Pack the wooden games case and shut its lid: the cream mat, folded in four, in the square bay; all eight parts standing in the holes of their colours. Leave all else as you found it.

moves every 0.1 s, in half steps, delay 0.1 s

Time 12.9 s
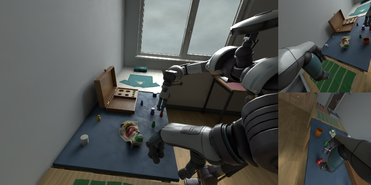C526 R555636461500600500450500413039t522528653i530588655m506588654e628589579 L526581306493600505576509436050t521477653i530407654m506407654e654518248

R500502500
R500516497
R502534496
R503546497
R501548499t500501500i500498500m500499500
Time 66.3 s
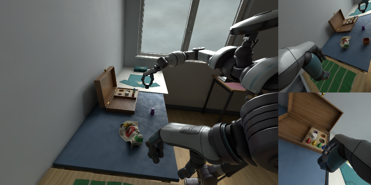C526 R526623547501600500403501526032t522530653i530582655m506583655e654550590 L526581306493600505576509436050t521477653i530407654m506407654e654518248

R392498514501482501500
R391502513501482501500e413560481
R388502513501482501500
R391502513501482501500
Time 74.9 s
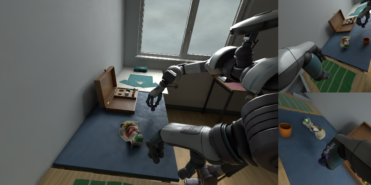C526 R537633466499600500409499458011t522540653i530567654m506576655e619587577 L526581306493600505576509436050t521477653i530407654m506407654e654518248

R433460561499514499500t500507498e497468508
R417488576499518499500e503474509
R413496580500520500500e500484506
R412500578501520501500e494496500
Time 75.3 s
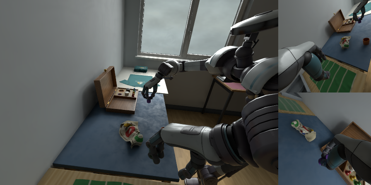C526 R524622479501600500405500468010t522540653i530566653m505575655e617580578 L526581306493600505576509436050t521477653i530407654m506407654e654518248

R412502578501520501500e490498498
R413502580501520501500e487500495
R413502580500522500500e483500494
R413500580501522501500e478502491
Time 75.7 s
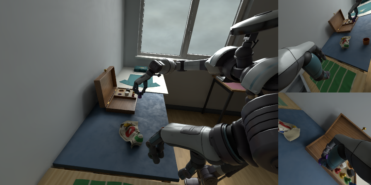C526 R508623493501600500402500480010t522540653i530566653m505575655e615580578 L526581306493600505576509436050t521477653i530407654m506407654e654518248

R413500577501520501500t499507498m501494497e472502488
R413502577501520501500
R412500578501520501500
R415502578501520501500
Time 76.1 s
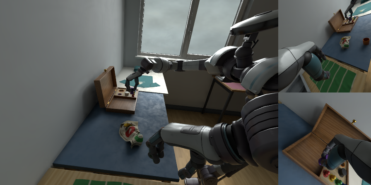C526 R488622512501600499400501497010t522540653i530566653m506575654e608581575 L526581306493600505576509436050t521477653i530407654m506407654e654518248

R413500580501520501500
R413502577503520503500
R416508574503520503500e454502475
R436530555501516501500
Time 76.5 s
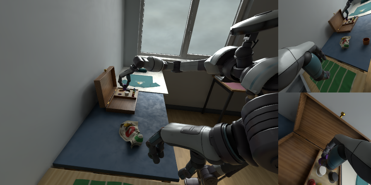C526 R470622528501600499401501511010t522540653i530566653m506575654e599582570 L526581306493600505576509436050t521477653i530407654m506407654e654518248

R459554536501510501500
R483568517
R496560504
R501538499
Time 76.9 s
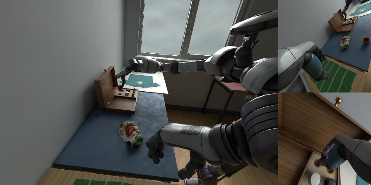C526 R462631535501600499401501517010t522540653i530566653m506575654e597585567 L526581306493600505576509436050t521477653i530407654m506407654e654518248

Rt498508498i500499500m500493497
hold
hold
hold
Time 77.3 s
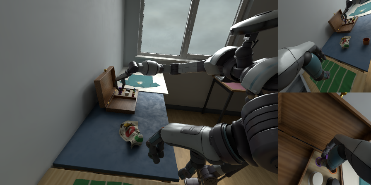C526 R462636535500600500401500517010t521540653i530566654m506575654e597587567 L526581306493600505576509436050t521477653i530407654m506407654e654518248

hold
R499504496506500500500
R499506493508500500500
R497506491510500502500
R499506493511500500500
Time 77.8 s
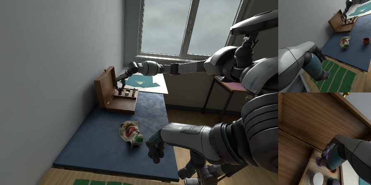C526 R462637534500600503401499517010t521540653i530566654m505575654e597587566 L526581306493600505576509436050t521477653i530407654m506407654e654518248

R497508491511500500500
R497508491511500500500
R497514494507500502500
R500520497504500502500
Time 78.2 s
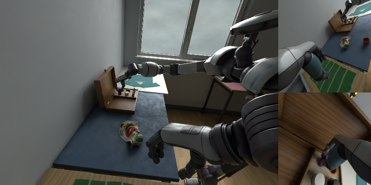C526 R462638533499599511401497517010t521540653i530566654m505575654e595588564 L526581306493600505576509436050t521477653i530407654m506407654e654518248

R500526500
R500524500
R500516500
hold
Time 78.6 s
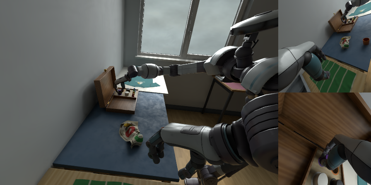C526 R462643533499599512401497517010t521540653i530566654m505575654e595590564 L526581306493600505576509436050t521477653i530407654m506407654e654518248

hold
R500502500t499506499m501495498
Rt500502500m500498500
Rt500499500i500501500m500501500
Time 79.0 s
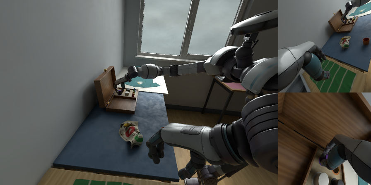C526 R462643533499599513401497517010t521540653i530566653m506575654e595590564 L526581306493600505576509436050t521477653i530407654m506407654e654518248

hold
Ri500502500m500501499
Rt500499500i500502500m500501500
Rt500497500i500504500m500503500
Rt500493500i500510501m500507500
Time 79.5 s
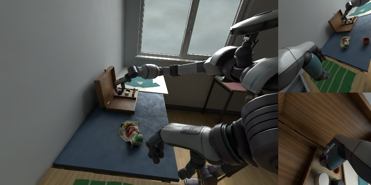C526 R462643533499599512401497517014t521538653i530568653m505577654e595590564 L526581306493600505576509436050t521477653i530407654m506407654e654518248

Rt500492500i500514501m500507500
Rt500496500i500512501m500504500
hold
Rt500501500
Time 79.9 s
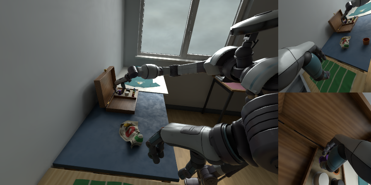C526 R462643533499599512401497517031t521531653i530581654m505584654e595590564 L526581306493600505576509436050t521477653i530407654m506407654e654518248

R500496500e497490503
R500470500
R504444496t500499500i500502500m500502500
R522434474499496499500t500495500i500506500m500505500
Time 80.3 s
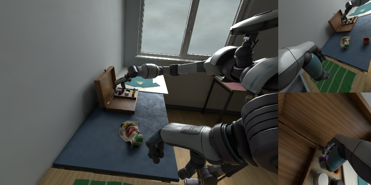C526 R462641533499599513401497517031t521532653i530583655m505584654e595589564 L526581306493600505576509436050t521477653i530407654m506407654e654518248

R541442450499490499500t500492500i500509500m500508500
R558464428499486499500t500489500i500511500m500510500
R567486417497486497500t500489500i500511500m500511500
R572500410497484497500t500490500i500509500m500509500e521500513
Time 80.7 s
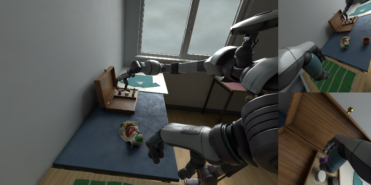C526 R471630521498599512401497510050t521523653i530594655m505594654e599586568 L526581306493600506576509436050t521477653i530407654m506407654e654518248

R572500410496484498500e520498512
R573502411494484497500
R573500411496484496500
R573502408497484497500
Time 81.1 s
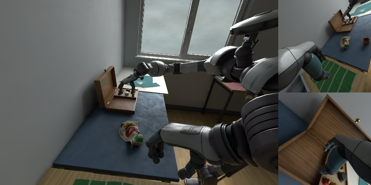C526 R484630505498599510400498500065t521515653i530601655m505601654e602586570 L526581306493600505576509436050t521477653i530407654m506407654e654518248

R570500408496484498500
R572502410494484497500e502510496
R572500410496484496500e494508494
R572500410497482497500e492512491
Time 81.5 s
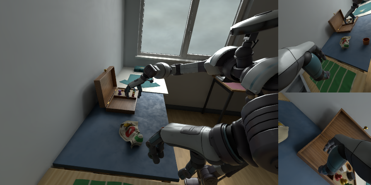C526 R498630487498600507401498489065t521515653i530601655m505601654e604588570 L526581306493600505576509436050t521477653i530407654m506407654e654518248

R572500410497482497500e489516486
R570500411497484497500e486520483
R570498411496484498500e482522478
R572500410496484498500e478526474
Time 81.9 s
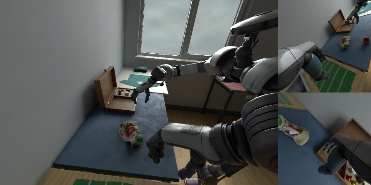C526 R515630465498600506403499476065t521515653i530601655m505601654e601593566 L526581306493600505576509436050t521477653i530407654m506407654e654518248

R569500410497484497500e474528470
R565500408497486497500e466530461
R562500405497486497500
R560500404497486497500
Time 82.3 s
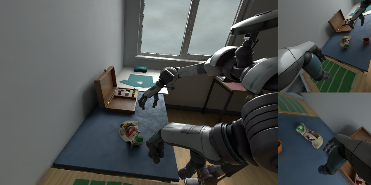C526 R529630446499600503406500465065t521515653i530601655m505601654e594599558 L526581306493600505576509436050t521477653i530407654m506407654e654518248

R556498402497486497500
R553500399497488497500e448538428
R551498397497488500500e445536422
R549500398497488500500e447536415
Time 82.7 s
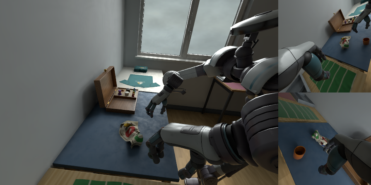C526 R541630426500600501410500457065t521515653i530601655m505601654e584607543 L526581306493600505576509436050t521477653i530407654m506407654e654518248

R546506404497490497500e454538414
R534520426499492499500e473534434
R521532452e494528462
R510526479499498499500
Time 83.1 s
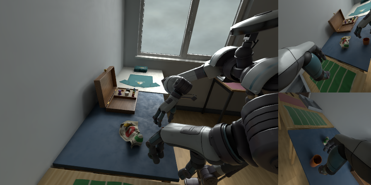C526 R549632408500600501413500451065t521515653i530601655m505601654e577614529 L526581305493600505576509436050t521477653i530407654m506407654e654518248

hold
R501500501
hold
hold
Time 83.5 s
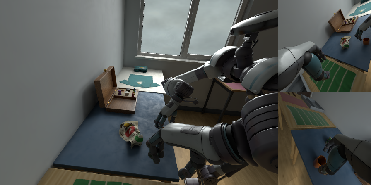C526 R550634406500600500413500450065t521515653i530601655m505601654e578615529 L526581306493600505576509436050t521477653i530407654m506407654e654518248

hold
hold
R500518500
R501536499t500504500i500498500m501498500
R501544499t500507500i500495500m501495500
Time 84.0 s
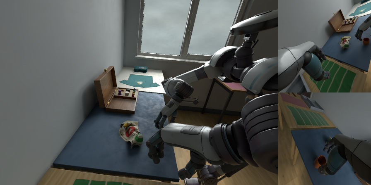C526 R550635406501600500413501450065t521515653i530601655m505601654e578615529 L526581306493600505576509436050t521477653i530407654m506407654e654518248

R501536499m500495500
R500522500t500505500i500495500m500495500
Rt500504500i500495500m500495500
Ri500495500m500495500
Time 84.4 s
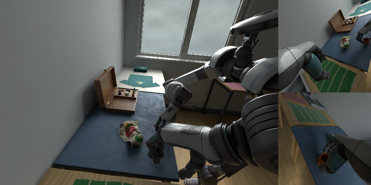C526 R550643406501600500413501450054t521521653i530596655m506596654e582619530 L526581306493600505576509436050t521477653i530407654m506407654e654518248

R500500500t500503500i500495500m500495500
Rt500504500i500495500m500495500
Ri500495500m500495500
Rt500504500i500495500m500495500
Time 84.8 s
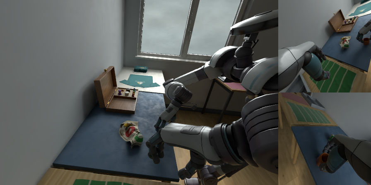C526 R550643406501600500413501450044t521525653i530590655m506589654e582619530 L526581306493600505576509436050t521477653i530407654m506407654e654518248

Rt500501500i500499500m500499500
Rt501507499i500497499m500499499
Rt501512498i499494499m500498499
R500496500t501515497i499492498m500496498
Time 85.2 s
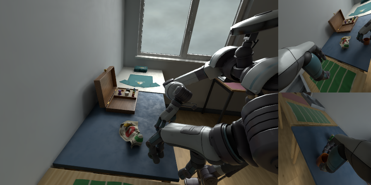C526 R550643406501600500413501450041t521526653i530587655m506588654e582619530 L526581306493600505576509436050t521477653i530407654m506407654e654518248

R500470500
R500440500t501514498i500490498m500494499e470476492
R498412504t501514497e456462489
R494400514e456454495
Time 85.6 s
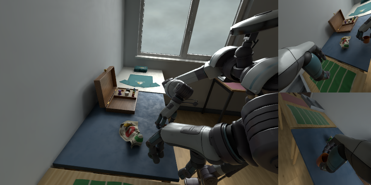C526 R550632406500600500413500450040t521527653i530587655m506588655e577614529 L526581306493600505576509436050t521477653i530407654m506407654e654518248

R482422545500504500500e482456528
R468454580500510500500e520458567
R461484604501512499500e549464592
R458494609500512500500e561462596
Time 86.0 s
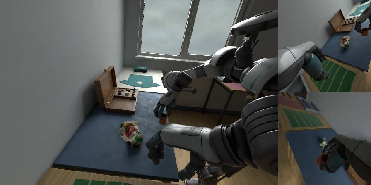C526 R545620420500600500411500455040t521527653i530587655m506588655e579606540 L526581306493600506576509436050t521477653i530407654m506407654e654518248

R458502609500512500500e567464594
R455502606500514500500e569462587
R451500605501514501500e566460575
R448500605503514500500e562460568
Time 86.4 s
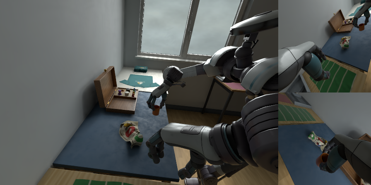C526 R535620442500600500407500464040t521527653i530587655m506588655e593598558 L526581306493600506576509436050t521477653i530407654m506407654e654518248

R448502602501516499500e558462558
R444502600500518500500e554464551
R440500599500518500500
R438500597501518501500
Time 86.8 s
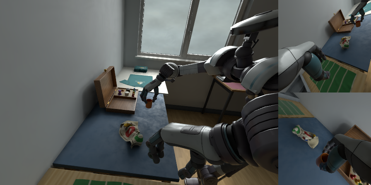C526 R525621461501600500404500473040t521527653i530587655m506588655e602592567 L526581306493600506576509436050t521477653i530407654m506407654e654518248

R437500596501518501500
R437502596501518501500
R435500595500518500500
R437502596500518500500e517474517
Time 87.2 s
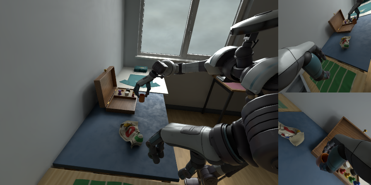C526 R511621484501600500401501488040t521527653i530587655m506588655e610586574 L526581306493600506576509436050t521477653i530407654m506407654e654518248

R435500595501518501500
R437500596501520501500
R435500595501520501500
R435500597501518501500
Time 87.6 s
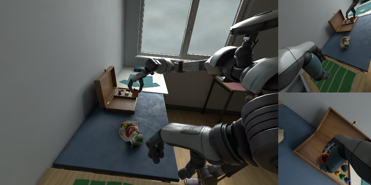C526 R497621504501600500400501501040t521527653i530587655m506588655e612582576 L526581306493600505576509436050t521477653i530407654m506407654e654518248

R435500595501518501500
R435500595501518501500
R435500595501518501500e486492497
R435500595501520501500
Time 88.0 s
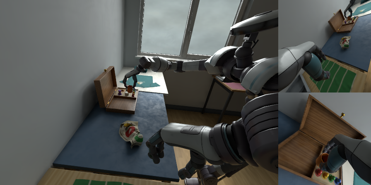C526 R484621524501600500401501514040t521527653i530587655m506588655e610581575 L526581306493600505576509436050t521477653i530407654m506407654e654518248

R435500595501520501500t500514497
R435502595501518501500
R435502595501518501500
R440506590501518501500
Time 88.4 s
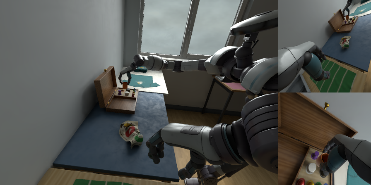C526 R471621544501600499404501527040t521527653i530586655m506588655e604581573 L526581306493600505576509436050t521477653i530407654m506407654e654518248

R453530567501514501500e475504485
R469554540501508501500
R488566517
R497560503
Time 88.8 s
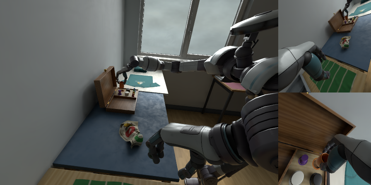C526 R464630554501600499406501534040t521527653i530586655m506588655e601584570 L526581306493600505576509436050t521477653i530407654m506407654e654518248

R500534497
hold
hold
hold
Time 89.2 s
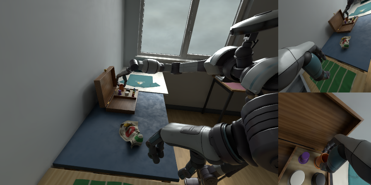C526 R464634554500600500406500534040t521527653i530586655m506588655e601585569 L526581306493600505576509436050t521477653i530407654m506407654e654518248

R500502500
hold
hold
hold
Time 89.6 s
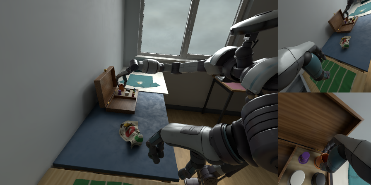C526 R464634554500600500406500534040t521527653i530586655m506588655e601585569 L526581306493600505576509436050t521477653i530407654m506407654e654518248

R499506499
R497516500501500501500
R499522501
R501522501
R500520500
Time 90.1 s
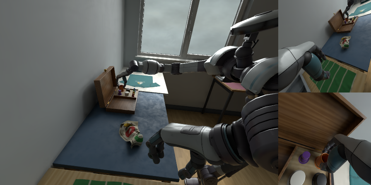C526 R464637554500600500406500534040t521527653i530586655m506588655e601587569 L526581306493600505576509436050t521477653i530407654m506407654e654518248

R500518500
R500510500m501494498
hold
hold
